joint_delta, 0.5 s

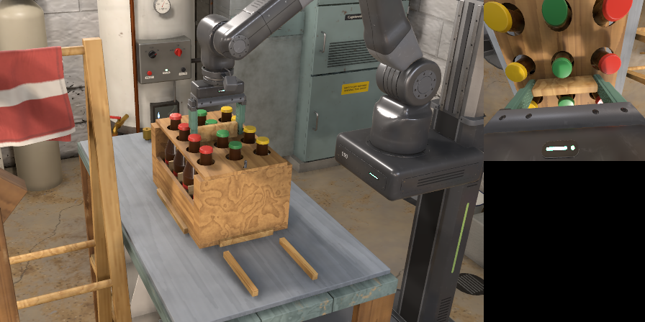R joints -2 37 86 0 57 -87, 556 -45 201, 0 0 -100, 100 -1 0, 100. Torso joints 528. Base. Camera 1050 1099 741, -39 -81 -44, -90 43 3

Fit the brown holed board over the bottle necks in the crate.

R499503500500497496510 B500500500
